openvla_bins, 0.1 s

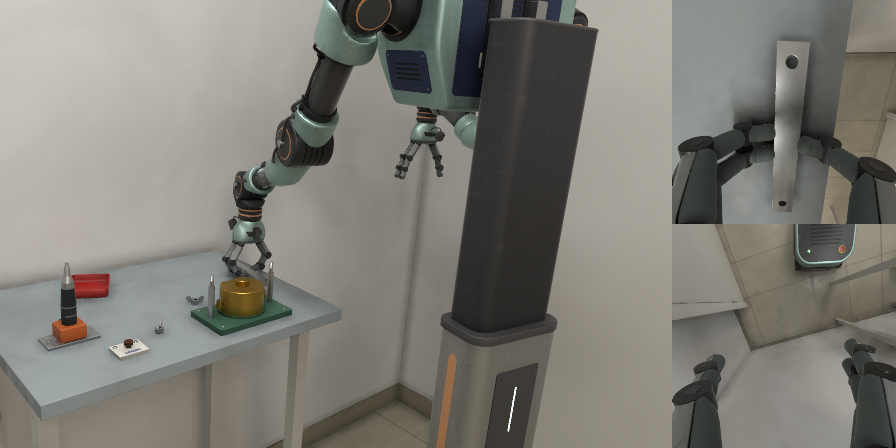R 248 -151 1708, -8 96 26, -86 7 -51, 126, tips 0 -75 146, 12 74 147, -12 74 147. L -230 129 1499, -9 96 25, 75 -9 65, 19, tips 0 21 128, 12 -15 130, -12 -15 130. Base. Camera 1380, 8 -96 -26

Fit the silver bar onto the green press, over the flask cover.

128 128 128 128 128 128 255 128 128 128 128 128 128 128 128 128 129 120 120 127 136 130 7 128 127 128 128 129 127 128 129 127 128 128 128
